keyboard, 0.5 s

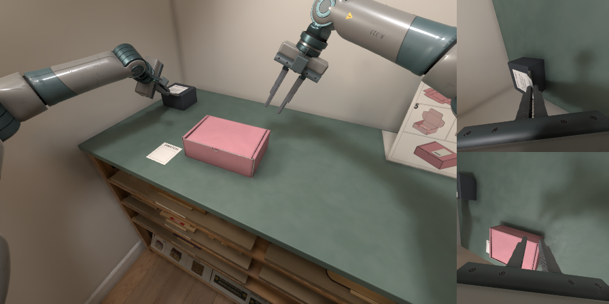R 143 279 553, -35 94 6, 86 34 -38, 32. L -262 332 784, 8 66 74, -31 73 -61, 5. Base. Head 12 40. Camera 424, 0 65 76, 100 0 0

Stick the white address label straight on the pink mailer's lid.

R> f1 w1 L> a1 r20 s2 x5
